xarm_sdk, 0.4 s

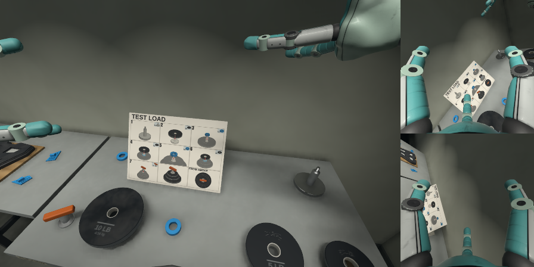R 478 -63 622, 62 78 -7, 76 -58 28, 142, tips 0 -82 147, 71 41 147, -71 41 147. L 307 295 529, 74 -66 -7, -67 -75 -1, 142, tips 0 82 147, 71 -41 147, -71 -41 147. Base. Head 10 37. Camera 116 10 652, 78 14 -60, 18 -98 0
right.set_servo_cartesian([478.3, -63.1, 622.0, 104.5, -73.3, 127.7])
right.set_gripper_position(850)
right.move_thumb(0.0, -81.8, 146.7)
right.move_index(70.7, 40.8, 146.7)
right.move_middle(-70.7, 40.8, 146.7)
left.set_servo_cartesian([307.4, 295.4, 528.6, -170.2, -85.8, -51.6])
left.set_gripper_position(850)
left.move_thumb(0.0, 82.0, 146.6)
left.move_index(71.1, -41.0, 146.5)
left.move_middle(-71.1, -41.0, 146.5)
base.move(0.0, 0.0, 0.0)
head.move(10.2, 36.8)

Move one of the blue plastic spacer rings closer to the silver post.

right.set_servo_cartesian([473.0, -56.4, 624.5, 104.1, -73.1, 127.9])
left.set_servo_cartesian([302.7, 302.0, 528.2, -169.2, -86.0, -52.6])
base.move(-0.5, 0.5, 0.0)
